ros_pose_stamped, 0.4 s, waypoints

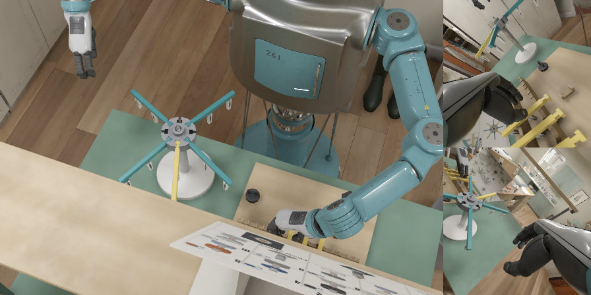R 426 -420 333, 0 0 -100, 94 34 0, 44, tips 15 17 124, 22 76 125, 4 76 125. L 581 160 114, 5 0 -100, -4 100 0, 19, tips 15 -30 124, 21 -64 125, 4 -64 125. Base. Camera 1098 232 1400, -46 -21 -86, -38 92 -2
right_pose: {position: {x: 0.4265, y: -0.4198, z: 0.3329}, orientation: {x: 0.573, y: 0.820, z: 0.000, w: 0.002}}
right_gripper: {position: 0.0436}
right_thumb: {thumb_x: 0.0147, thumb_y: 0.0173, thumb_z: 0.1241}
right_index: {index_x: 0.0216, index_y: 0.0757, index_z: 0.1252}
right_middle: {middle_x: 0.0043, middle_y: 0.0760, middle_z: 0.1254}
left_pose: {position: {x: 0.5806, y: 0.1599, z: 0.1143}, orientation: {x: -0.018, y: 1.000, z: -0.002, w: 0.026}}
left_gripper: {position: 0.0192}
left_thumb: {thumb_x: 0.0146, thumb_y: -0.0296, thumb_z: 0.1240}
left_index: {index_x: 0.0212, index_y: -0.0640, index_z: 0.1254}
left_middle: {middle_x: 0.0039, middle_y: -0.0635, middle_z: 0.1253}
base: {forward: 0.0000, left: 0.0000, turn_left: 0.000}

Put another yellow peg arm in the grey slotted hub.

right_pose: {position: {x: 0.4261, y: -0.4198, z: 0.3330}, orientation: {x: 0.573, y: 0.820, z: 0.000, w: 0.002}}
right_thumb: {thumb_x: 0.0147, thumb_y: 0.0167, thumb_z: 0.1241}
right_index: {index_x: 0.0216, index_y: 0.0753, index_z: 0.1251}
right_middle: {middle_x: 0.0038, middle_y: 0.0755, middle_z: 0.1250}
left_pose: {position: {x: 0.5817, y: 0.1627, z: 0.0750}, orientation: {x: -0.016, y: 1.000, z: 0.000, w: 0.027}}
left_gripper: {position: 0.0193}
left_thumb: {thumb_x: 0.0146, thumb_y: -0.0291, thumb_z: 0.1243}
left_index: {index_x: 0.0209, index_y: -0.0648, index_z: 0.1253}
left_middle: {middle_x: 0.0039, middle_y: -0.0634, middle_z: 0.1253}
base: {forward: 0.0000, left: 0.0001, turn_left: 0.000}
